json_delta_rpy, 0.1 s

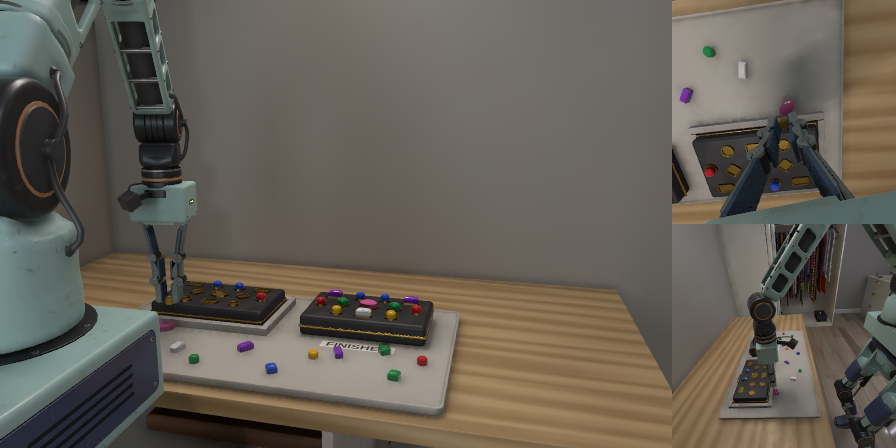R 533 136 78, -1 0 -100, -12 99 0, 14. Base. Camera -350 -375 417, 95 23 -23, 24 -97 0

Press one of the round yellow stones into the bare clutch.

{"arm": {"position": {"x": 11.3, "y": -2.2, "z": 2.5}, "grip": 0.00}}
